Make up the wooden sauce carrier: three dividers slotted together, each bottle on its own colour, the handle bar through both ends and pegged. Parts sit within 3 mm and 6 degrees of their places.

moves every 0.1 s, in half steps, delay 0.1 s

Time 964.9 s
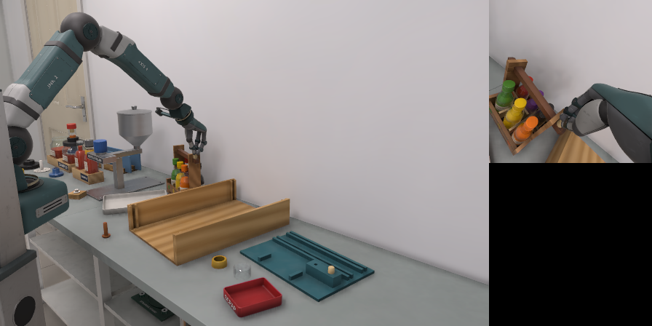C515 R455589617496600506570499572000t516543624i525550625m507550624e394489534

R498528498
hold
R498522498
R498520498
hold
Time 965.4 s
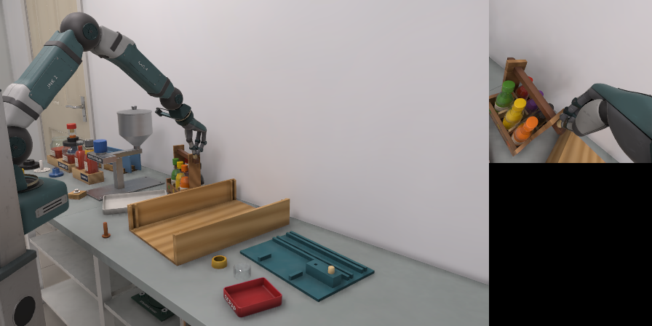C515 R455589617496600506570498571000t516542624i525550625m507550624e394489534

hold
R500510498
R498498498
R500478498
R500460500t501511496
R500460500
R500474500m499495498
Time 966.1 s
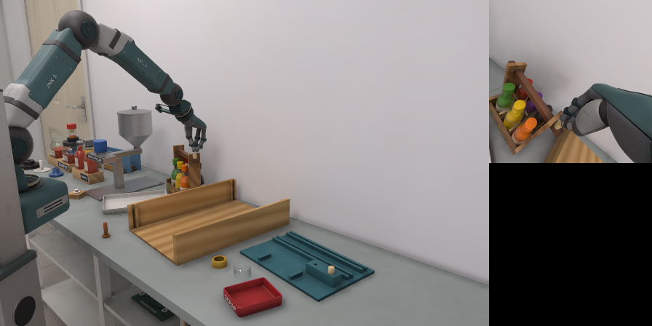C515 R455585617495600505570500572000t516543623i524549625m507550624e392487532

R502488498
hold
hold
R498502502
Rt500503499i498498499m499499499
